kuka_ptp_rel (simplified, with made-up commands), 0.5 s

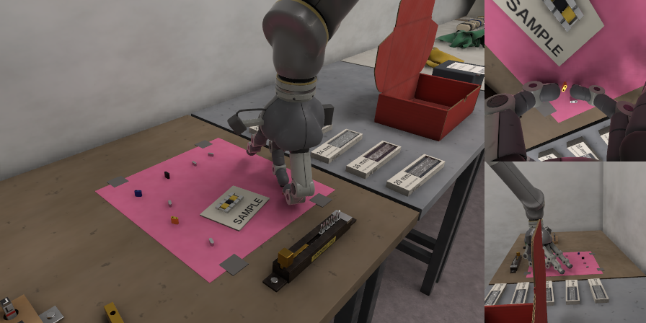R joints -20 33 -12 111 -4 41 36, 572 81 11, 4 -4 -100, 75 -66 6, 13, tips 0 -19 157, 30 123 158, 0 17 160, -30 122 160. Torso joints 687. Base. Camera 316 577 379, 50 -71 -49, -82 -58 0

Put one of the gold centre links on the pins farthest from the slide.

PTP_REL {A1 0.18, A2 0.66, A3 0.16, A4 -0.03, A5 0.36, A6 -0.73, A7 0.05}
GRIP(10.4)
SET_thumb({thumb_x 0.0, thumb_y 2.5, thumb_z -0.1})
SET_middle({middle_x 0.0, middle_y -2.2, middle_z 0.0})
